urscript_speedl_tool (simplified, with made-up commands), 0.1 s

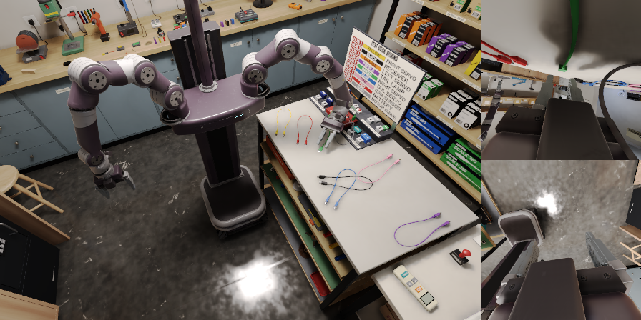R -564 857 563, 0 100 0, -93 0 -36, 94. L 326 939 833, -49 56 -66, 81 1 -59, 31. Base. Camera 978, -6 78 63, 100 8 0

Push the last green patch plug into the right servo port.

right: speedl(in_tool([0.000, 0.000, 0.000, 0.00, 0.00, 0.00]), a=5)
right: rq_move(0)
left: speedl(in_tool([0.022, -0.002, 0.014, 0.00, 0.00, 0.00]), a=5)
left: rq_move(172)
set_base([0.000, 0.000, 0.00])
